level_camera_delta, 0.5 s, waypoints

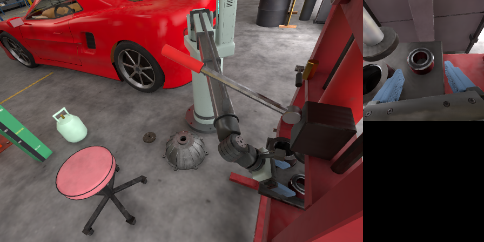R 275 564 262, 79 58 -20, -24 0 -97, 85. Camera 628, -8 71 70, 99 11 0

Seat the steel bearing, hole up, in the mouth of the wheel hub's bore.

R558539494499505499500
